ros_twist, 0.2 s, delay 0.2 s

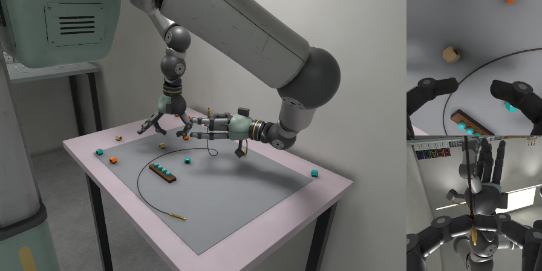R 436 -43 139, -33 95 -1, -95 -33 1, 0, tips 0 -11 129, 23 78 145, 0 6 131, -23 78 145. L 378 73 59, -3 5 -100, 65 -76 -6, 33, tips 0 26 129, 23 -103 129, 0 -24 131, -23 -101 131. Base. Camera -137 -668 487, 60 67 -43, 75 -66 2

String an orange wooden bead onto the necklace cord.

right_twist: {linear: {x: 0.001, y: 0.002, z: 0.000}, angular: {x: 0.00, y: 0.00, z: 0.00}}
right_gripper: {position: 0.000}
right_thumb: {thumb_x: 0.000, thumb_y: 0.000, thumb_z: 0.000}
right_index: {index_x: 0.000, index_y: 0.000, index_z: 0.000}
right_middle: {middle_x: 0.000, middle_y: 0.000, middle_z: 0.000}
right_ring: {ring_x: 0.000, ring_y: 0.000, ring_z: 0.000}
left_twist: {linear: {x: 0.145, y: 0.074, z: -0.011}, angular: {x: 0.07, y: 0.02, z: -1.50}}
left_gripper: {position: 0.033}
left_thumb: {thumb_x: 0.000, thumb_y: 0.000, thumb_z: 0.000}
left_index: {index_x: 0.000, index_y: 0.000, index_z: 0.000}
left_middle: {middle_x: 0.000, middle_y: 0.000, middle_z: 0.000}
left_ring: {ring_x: 0.000, ring_y: 0.000, ring_z: 0.000}
cmd_vel: {linear: {x: 0.000, y: 0.000}, angular: {z: 0.00}}
